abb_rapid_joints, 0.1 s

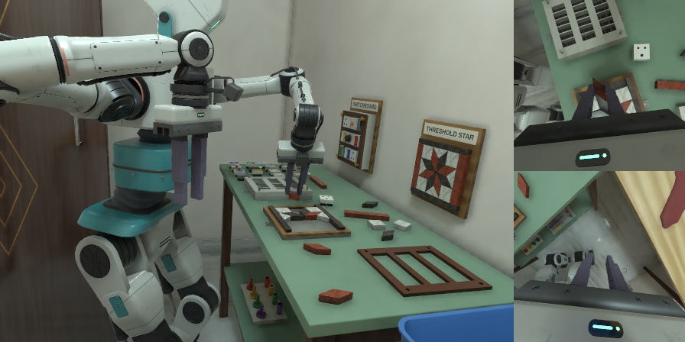R joints 137 82 -117 133 -73 100 65, 300 -330 181, 0 -1 -100, -25 -97 1, 33. L joints 102 17 -110 94 102 -96 4, 413 138 77, -14 37 -92, 93 36 0, 26. Torso joints 340. Base. Camera 593 -890 392, -27 93 -25, 95 30 6
T_ROB_R: MoveAbsJ [136.6,81.7,-117.4,132.7,-72.7,99.8,65.2], vmax, fine, tool0;
T_ROB_R: g_MoveTo 33.2;
T_ROB_L: MoveAbsJ [102.0,16.8,-110.4,93.8,102.4,-95.7,4.2], vmax, fine, tool0;
T_ROB_L: g_MoveTo 26.1;
Set_torso [340.1];
Set_base [0.0,0.0,0.0];

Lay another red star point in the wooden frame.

T_ROB_R: MoveAbsJ [136.7,81.9,-117.4,132.8,-72.7,99.9,65.2], vmax, fine, tool0;
T_ROB_L: MoveAbsJ [99.8,16.0,-111.3,93.5,100.7,-94.0,5.0], vmax, fine, tool0;
T_ROB_L: g_MoveTo 0.0;
Set_base [0.0,-0.1,0.0];
